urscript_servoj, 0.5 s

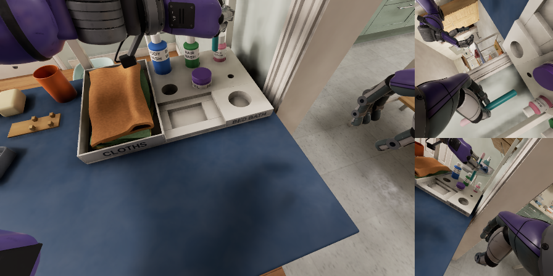R joints 113 87 -61 144 80 -71 39, 405 -228 122, 0 0 -100, 94 35 0, 34, tips 15 22 124, 21 71 126, 4 71 125, -12 72 122. L joints -42 124 75 118 14 -9 -4, 610 50 193, 95 -25 -19, 26 97 3, 7, tips 15 -34 125, 23 -58 125, 6 -54 125, -10 -43 56. Torso joints 267. Base. Head 8 56. Camera 198 10 356, 55 8 -83, 14 -99 0
servoj([1.9790, 1.5166, -1.0575, 2.5088, 1.4024, -1.2358, 0.6846]) # right
rq_move(165) # right
set_thumb([0.015, 0.022, 0.124]) # right
set_index([0.021, 0.071, 0.126]) # right
set_middle([0.004, 0.071, 0.125]) # right
set_ring([-0.012, 0.072, 0.122]) # right
servoj([-0.7357, 2.1722, 1.3019, 2.0548, 0.2438, -0.1537, -0.0751]) # left
rq_move(237) # left
set_thumb([0.015, -0.034, 0.125]) # left
set_index([0.023, -0.058, 0.125]) # left
set_middle([0.006, -0.054, 0.125]) # left
set_ring([-0.010, -0.043, 0.056]) # left
set_torso([0.267])
set_base([0.000, 0.000, 0.0000])
set_head([0.1381, 0.9777])

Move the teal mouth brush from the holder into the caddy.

servoj([1.9789, 1.5173, -1.0574, 2.5092, 1.4032, -1.2346, 0.6848]) # right
set_thumb([0.015, 0.022, 0.125]) # right
set_middle([0.004, 0.072, 0.126]) # right
set_ring([-0.012, 0.071, 0.122]) # right
servoj([-0.8770, 2.3633, 1.4283, 2.0431, 0.1577, -0.4942, -0.0019]) # left
rq_move(255) # left
set_thumb([0.017, -0.044, 0.122]) # left
set_index([0.022, -0.051, 0.123]) # left
set_middle([0.006, -0.051, 0.124]) # left
set_base([0.000, 0.000, 0.0002])
set_head([0.1381, 0.9754])
